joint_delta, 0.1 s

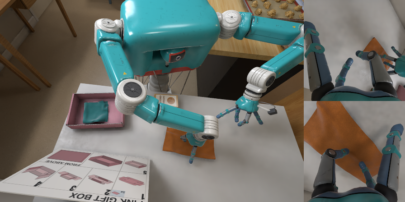R joints 96 14 -88 64 97 -77 -2, 497 31 789, 0 0 -100, 34 94 0, 38, tips 0 -26 123, 93 0 111, 0 26 123, -94 0 111. L joints 79 79 -75 131 63 -61 -120, 468 245 876, 52 -17 -84, 79 -28 54, 14, tips 0 14 123, 96 0 109, 0 -14 123, -96 0 108. Torso joints 335. Base. Camera 606 -216 1488, -45 13 -88, 19 98 5

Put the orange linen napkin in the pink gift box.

R494499498496496504501501t500500500i503500497m500500500r497500497 L500500500500500500500501i500500500m500500500r501500501 B500500500
